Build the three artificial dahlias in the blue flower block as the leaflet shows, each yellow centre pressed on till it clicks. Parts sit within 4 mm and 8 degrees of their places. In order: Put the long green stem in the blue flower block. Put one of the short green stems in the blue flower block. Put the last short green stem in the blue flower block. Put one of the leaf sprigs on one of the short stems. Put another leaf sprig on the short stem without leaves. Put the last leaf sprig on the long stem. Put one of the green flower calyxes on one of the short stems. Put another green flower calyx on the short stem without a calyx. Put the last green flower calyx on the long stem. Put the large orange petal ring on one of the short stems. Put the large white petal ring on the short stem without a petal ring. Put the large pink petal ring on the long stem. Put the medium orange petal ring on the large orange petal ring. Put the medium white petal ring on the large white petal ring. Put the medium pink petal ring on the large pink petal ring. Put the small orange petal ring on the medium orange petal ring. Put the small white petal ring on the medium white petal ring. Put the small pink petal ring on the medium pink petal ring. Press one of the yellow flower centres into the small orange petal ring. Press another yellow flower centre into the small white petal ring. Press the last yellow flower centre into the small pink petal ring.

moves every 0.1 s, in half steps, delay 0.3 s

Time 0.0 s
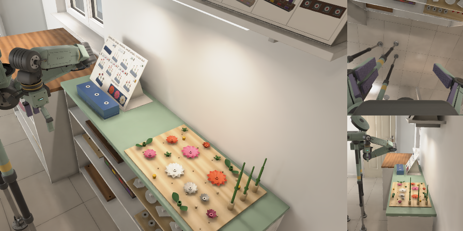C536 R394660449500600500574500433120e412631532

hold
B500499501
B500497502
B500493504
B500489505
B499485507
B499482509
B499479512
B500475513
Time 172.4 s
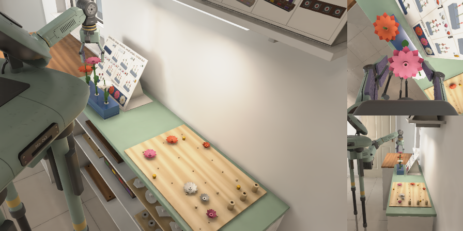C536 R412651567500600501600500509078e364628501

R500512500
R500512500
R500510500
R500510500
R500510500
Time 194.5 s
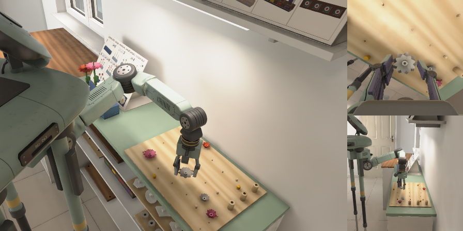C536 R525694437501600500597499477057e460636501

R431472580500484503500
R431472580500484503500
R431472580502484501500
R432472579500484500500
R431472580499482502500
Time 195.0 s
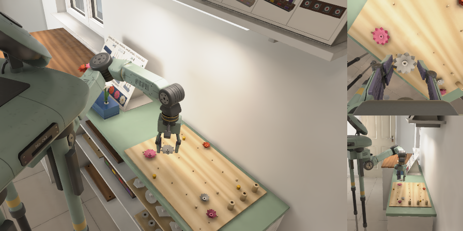C536 R505685459501600500600499492057e433633513

R433472582500482503500
R431470583502484501500
R433470582502484501500
R432472579500484503500
R431474580500484503500
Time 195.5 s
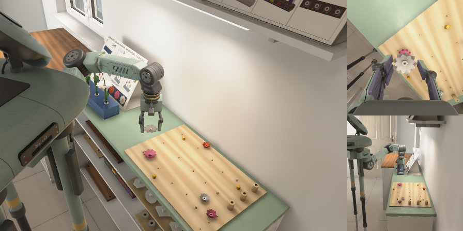C536 R489678478501600500600499507057e411633516

R431474580502484501500
R430472582500484500500e412480467
R434472580500484500500e422472462
R433470582502484501500
R434472580502484501500
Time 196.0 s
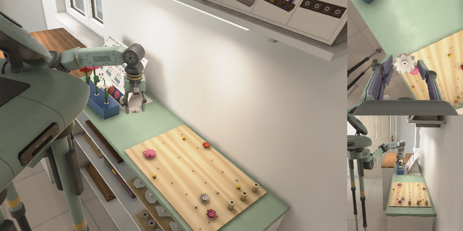C536 R470671499501600500598499521057e387636514

R434472580502484501500e452486470
R434472580502484501500e456472462
R431470583502482501500e464478469
R431472583502482501500e473492479
R431476583502482501500
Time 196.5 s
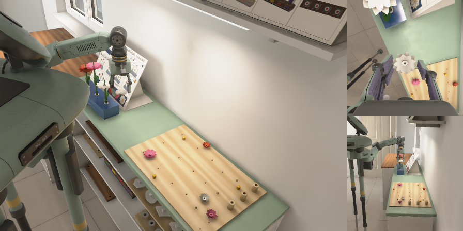C536 R450662523501600500593500537057e367631504

R434482577502484501500
R443496570502488501500
R456512554502492501500
R475524532
R492524512
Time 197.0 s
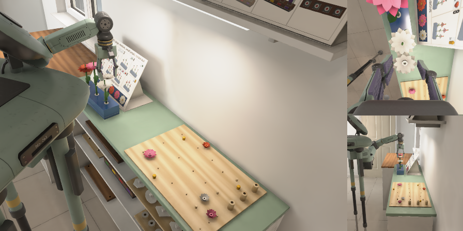C536 R432657544500600500586500550057e361630500

R502516501
hold
hold
R500500500
hold
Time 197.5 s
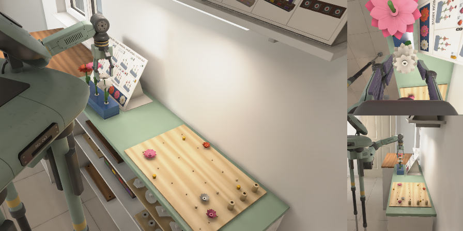C536 R429661548500600501586500552057e360633500

R500504500
R500508500
R500510500e494498495
R500512500e493488489
R500510500e493488489
R498510499e495490490
R500512500e495494493
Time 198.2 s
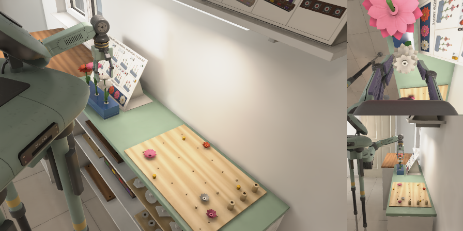C536 R429663548500600501586500552057e359632499

R500512500
R500510500
R500510500
R500512500
R500512500
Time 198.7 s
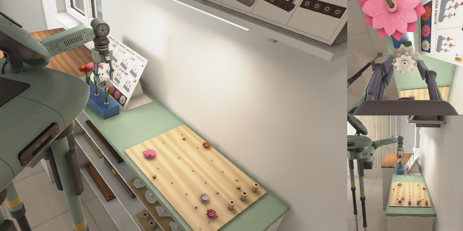C536 R429666548500600501586500552057e358631498

R500512500
R500510500
R500506500
R500500500
hold
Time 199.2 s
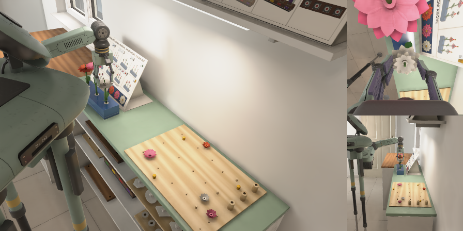C536 R429669548500600501586500552057e358633499

hold
hold
hold
hold
R500500500500500500515
R500500500500500500513
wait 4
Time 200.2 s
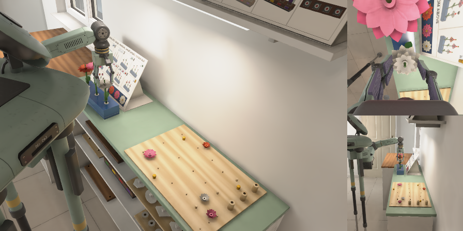C536 R429669548500600501586500552064e358633499

R501484498
R505468494
R518466473
R534480451
R549500434
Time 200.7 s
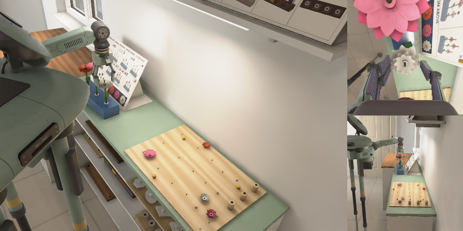C536 R429668548500600501586500552070e358632498

R559518422
R561530420
R563534420
R562536421
R564538423
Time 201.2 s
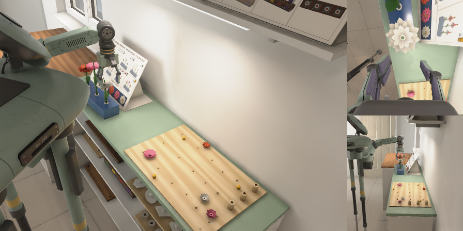C536 R439665534500600501586500552070e360628498

R564538423e538506527
R565538421e547520538
R564538423
R562538424498502499500e561518536
R562538421e570528541
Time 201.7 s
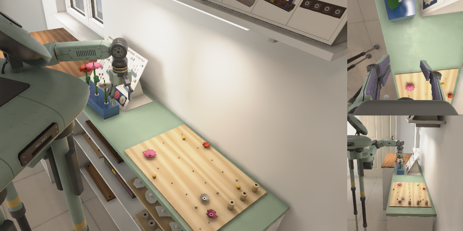C536 R458676511499600501586500552070e371629505

R564538423e574516534
R564538423e581502525
R562540424498500499500e589524529
R562544424e596530527
R560548427e592518516
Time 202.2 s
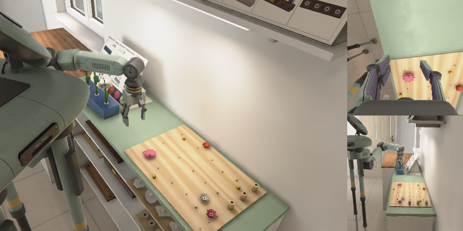C536 R475686490499600501586500551070e390631514

R547548443
R534548458
R518540479
R507528492
R500514500
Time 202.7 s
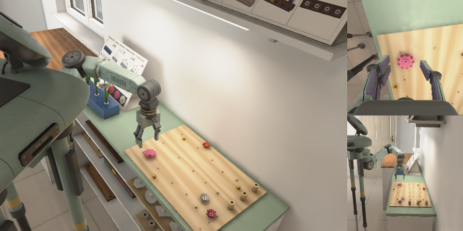C536 R490699472499600500586500551070e413636517

hold
hold
hold
R502510501
R502520501
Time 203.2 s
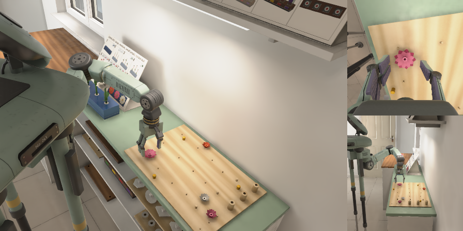C536 R491704470500600500586500551070e415637518

R502524501
R500522500
R500516500
R500508500
hold
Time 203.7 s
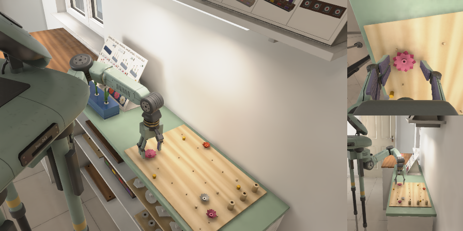C536 R491708470500600500586500551070e415639518

hold
R500502500500500500484
hold
hold
hold
hold
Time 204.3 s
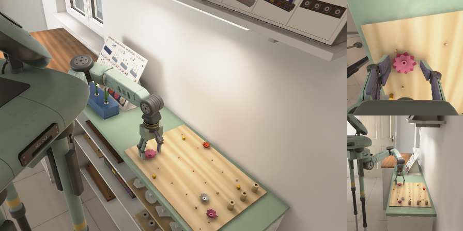C536 R491710470500600500586500551069e415640518

hold
R500480500500500500496
R497458503
R486438517
R470428535
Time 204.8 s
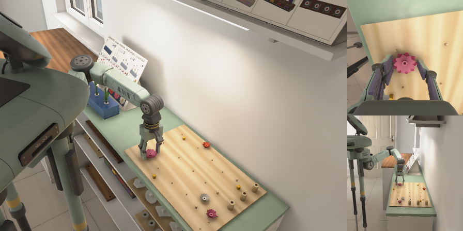C536 R491709470500600500586500551057e415640518

R453430555
R443440570
R436448577
R435452579
R434454580
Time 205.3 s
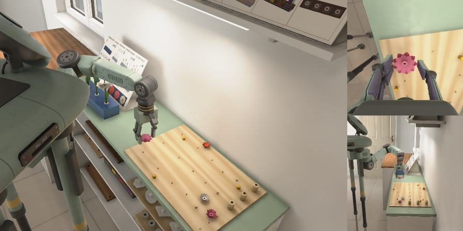C536 R482691481501600500586499551057e399635516

R434454580
R435454582
R435454582
R435452582e441476465
R434452580e444468460
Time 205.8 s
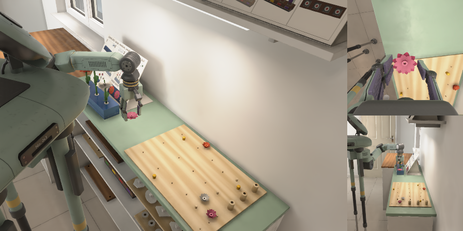C536 R465678502501600500586499551057e377637511

R435452579
R437452580
R434452583e472470468
R434452580502498501500e478464468
R434450580e489476480
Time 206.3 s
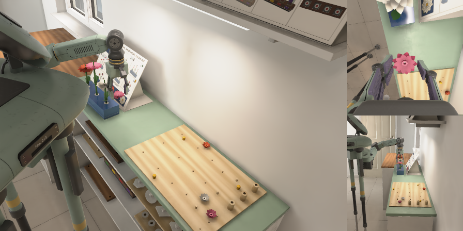C536 R447665524501600500586500551057e364634504

R435450582
R435452582
R435454582
R438458581503500500500
R438462581e520476498
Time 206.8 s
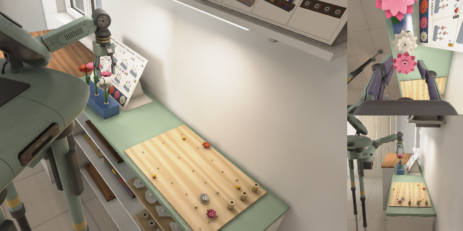C536 R431652543501600499586500552057e361628499

R442478574e520474498
R452494559e514486502
R470512538
R489522516
R499516504
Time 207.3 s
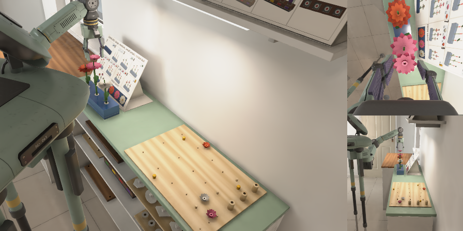C536 R414643565501600500586499551057e366624500

R502506501
hold
hold
hold
R500504500
R500508500
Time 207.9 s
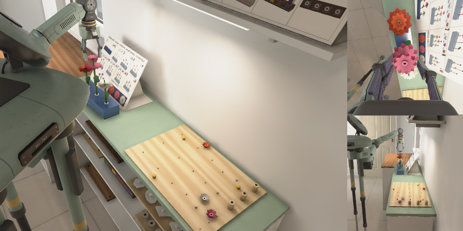C536 R413646567501600501586499552057e366625500

R500510500
R500510500
R500512500
R500512500
R500512500
R500512500
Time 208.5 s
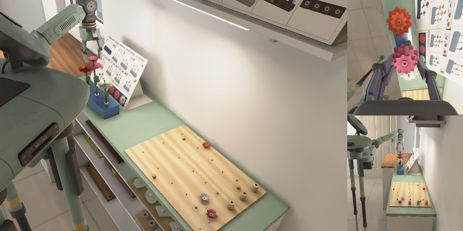C536 R413648567501600501586499552057e365626500

R500510500
R500510500
R500512500
R500512500
R500510500
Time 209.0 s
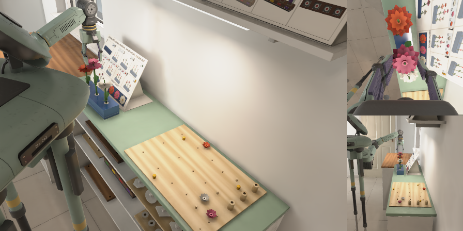C536 R413652567501600501586499552057e363628500

R500510500
hold
hold
R500500500
hold
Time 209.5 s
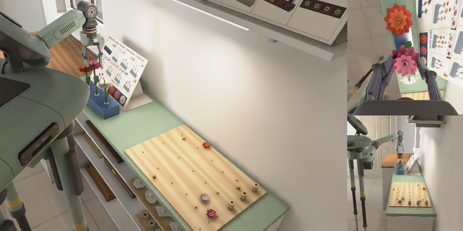C536 R413654567501600501586499552057e362629500

hold
hold
hold
hold
R500500500500500500515
R500500500500500500513
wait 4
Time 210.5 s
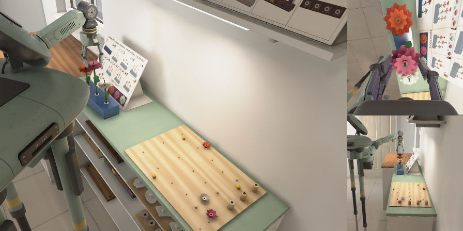C536 R413654567501600501586499552067e362629500

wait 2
R501482498
R507466495
R531464479500496500500
R557472462500492500500
R577492450501490498500
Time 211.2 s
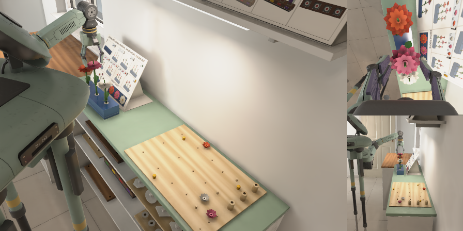C536 R413653567501600500586499552070e363628500

R587510445500490497480
R591524446500490497500
R592532448498490499500
R591536449498488499500
R593538450500488497500
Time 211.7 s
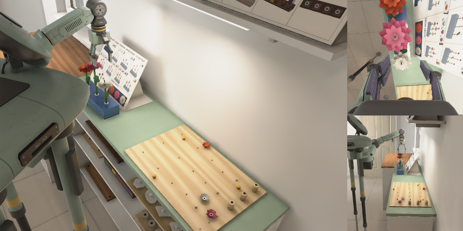C536 R431649555502600501581498558068e367624501

R593538450500490497500
R591536452500490497500
R590536451500490497500
R592536448500490497500e550510525
R592536448500490497500e558522531
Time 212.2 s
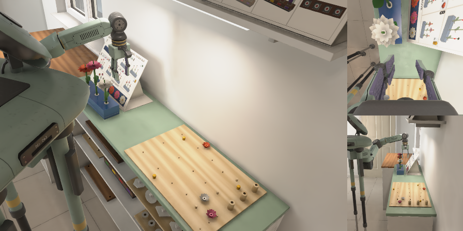C536 R455659542502600502575497566050e376624506

R591534449500490497500
R594534449500490497500
R593532450500488497500
R593534450500488497500e577526524
R591534452500490497500e581534522
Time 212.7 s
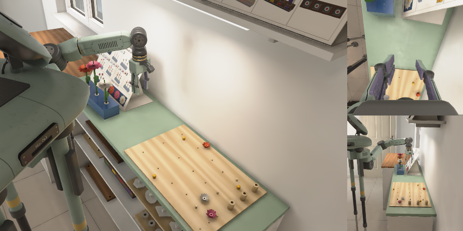C536 R477667529503600502569496572050e389627511

R593536453500490497500e583520511
R593536453503490497500e582508502
R590536453503490497500
R591536452500490497500
R591536452500490497500
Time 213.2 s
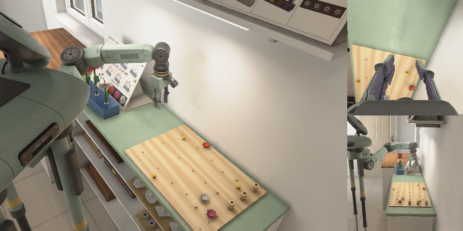C536 R505678515504600502560495580050e415631515

R594534452501490498500
R592534455503490497500
R592534455501488496500
R592536455500488497500
R589540455501490498500
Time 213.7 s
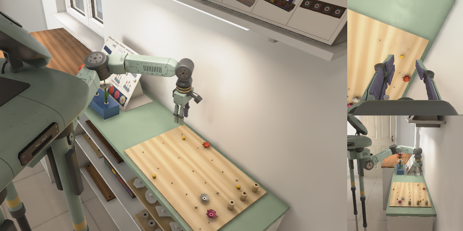C536 R530687502505600504552494585050e440634511

R575546462503494497500
R556548472
R529540488501498498500
R511530496
R502514501
